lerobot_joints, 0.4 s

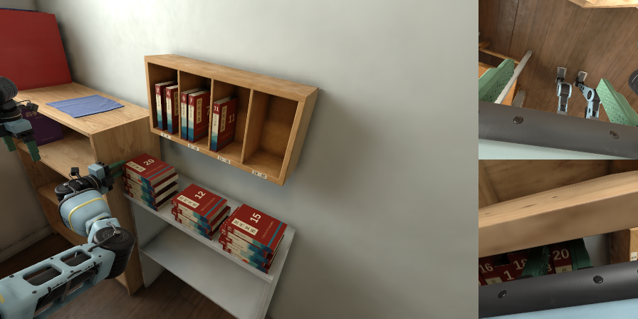R joints 95 5 -84 80 -27 -77 1, 693 28 135, 100 -5 -1, 1 0 100, 25. L joints 133 48 -83 103 101 -103 56, 505 249 222, 0 0 -100, 0 -100 0, 110. Torso joints 332. Base. Camera 128 -628 685, 82 25 -52, 36 -93 12
{"right_j1.pos": 95.0, "right_j2.pos": 4.6, "right_j3.pos": -83.5, "right_j4.pos": 80.0, "right_j5.pos": -27.3, "right_j6.pos": -77.0, "right_j7.pos": 1.0, "right_grip.pos": 22, "left_j1.pos": 133.2, "left_j2.pos": 48.2, "left_j3.pos": -83.0, "left_j4.pos": 102.8, "left_j5.pos": 100.9, "left_j6.pos": -103.1, "left_j7.pos": 56.4, "left_grip.pos": 100, "t1.pos": 332.0, "forward.pos": 0.0, "left.pos": 0.0, "turn_left.pos": 0.0}

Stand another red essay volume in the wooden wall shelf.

{"right_j1.pos": 94.8, "right_j2.pos": 13.1, "right_j3.pos": -79.8, "right_j4.pos": 94.8, "right_j5.pos": -25.5, "right_j6.pos": -81.4, "right_j7.pos": -0.5, "right_grip.pos": 0, "left_j1.pos": 133.2, "left_j2.pos": 48.2, "left_j3.pos": -83.0, "left_j4.pos": 102.9, "left_j5.pos": 100.8, "left_j6.pos": -103.1, "left_j7.pos": 56.4, "left_grip.pos": 100, "t1.pos": 332.4, "forward.pos": 0.0, "left.pos": -0.1, "turn_left.pos": 0.0}
